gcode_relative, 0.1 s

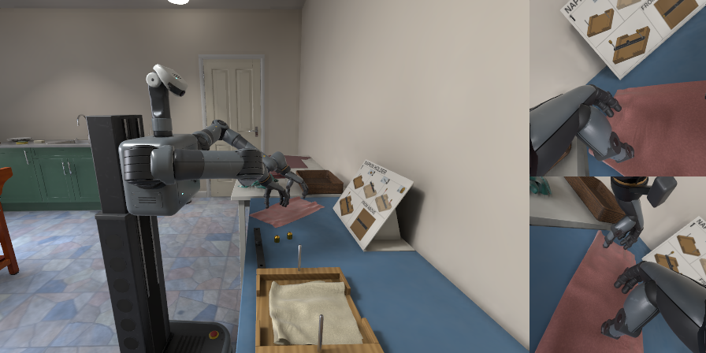R 434 308 58, -1 1 -100, 86 51 0, 64, tips 17 6 124, 27 87 124, 6 87 125, -16 87 121. L 546 451 57, 1 -2 -100, -100 2 -1, 65, tips 16 -6 124, 27 -87 125, 6 -87 125, -16 -87 121. Base. Camera 460 -875 502, -6 97 -25, 100 6 0

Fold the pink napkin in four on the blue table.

T1 G91 G1 X8.4 Y2.0 Z1.5 A0.1 B0.2 C4.1 S64.3
T2 G91 G1 X-9.0 Y-2.9 Z1.2 A-0.2 B0.0 C3.6 S64.8
